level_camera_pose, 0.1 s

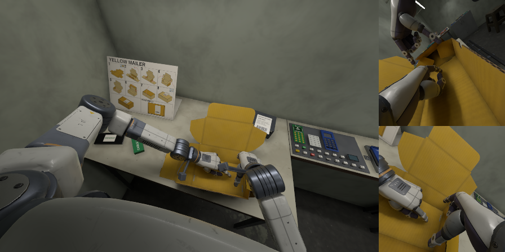R 194 573 225, -5 100 2, 28 0 96, 71, tips 15 -12 123, 16 105 124, 6 44 75, -10 40 66, -21 39 60. L 122 677 251, 33 94 -6, -93 34 14, 0, tips 32 -77 95, 29 -112 121, 5 -40 64, -10 -38 58, -22 -38 54. Head 18 52. Camera 1533, 0 79 61, 100 0 0
R549643306495600502528500596071t500500500i500500500m500500500r500500500l500500500 L530669313533594494407534514000t500500500i500500500m500500500r500500500l500500500 E500500

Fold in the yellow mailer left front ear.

R549643306495600502528500596072i500501500l500499499 L530670313i500502500
